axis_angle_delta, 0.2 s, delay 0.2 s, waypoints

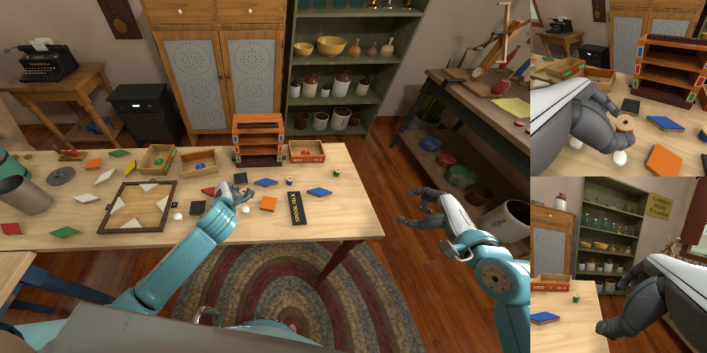R 452 -308 203, 51 43 -74, 85 -35 39, 41, tips 15 8 124, 15 85 125, 6 43 74. L 489 144 112, 53 -41 -74, -61 -79 0, 13, tips 15 -26 124, 16 -63 125, 6 -45 64. Base. Camera 120 13 651, 64 10 -76, 15 -99 0

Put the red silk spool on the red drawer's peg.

right position: 0.1 -0.1 -0.1; rotation: 0.88 0.36 0.31 0.4; gripper: 4.1; thumb: 0.0 0.0 0.0; index: 0.0 0.1 0.0; middle: 0.0 0.0 0.0
left position: 0.0 0.0 -0.1; rotation: 0.88 0.34 -0.35 0.6; gripper: 0.0; thumb: 0.1 -1.2 -0.3; index: 0.2 1.1 -0.3; middle: 0.0 0.0 0.0
base: 9.6 -1.9 -12.3
